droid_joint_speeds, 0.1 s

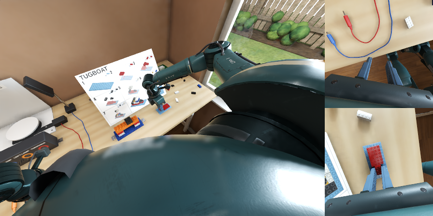R joints 76 46 -108 92 -100 78 141, 416 -280 803, -18 -18 -97, -98 3 18, 15. L joints 94 58 -125 133 70 -65 -133, 298 218 869, -1 -1 -100, -52 -85 1, 38. Torso joints 430. Base. Head -37 54. Camera 87 -44 1349, 47 -36 -80, -61 -79 0

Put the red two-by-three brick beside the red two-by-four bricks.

[0.01, 0.10, 0.02, 0.14, -0.08, -0.10, 0.05, 1.00, 0.00, 0.00, 0.00, 0.00, 0.00, 0.00, 0.00, 0.66, 0.000, 0.000, 0.000, 0.00, 0.00, 0.00]
